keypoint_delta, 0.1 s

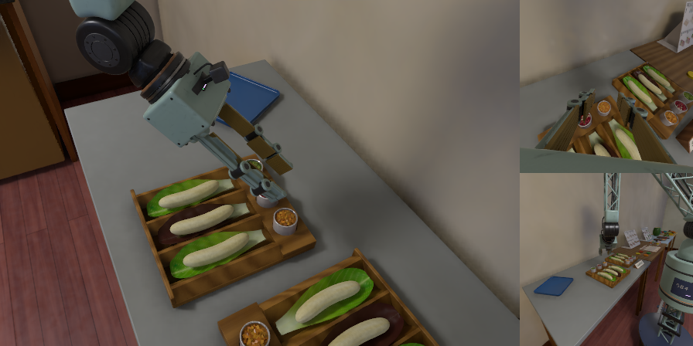R 46 523 489, 71 68 -16, -22 0 -98, 57. Base. Camera 689, 3 73 69, 100 -4 0

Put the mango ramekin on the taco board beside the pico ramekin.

R496493502501500502499499493 B500500500
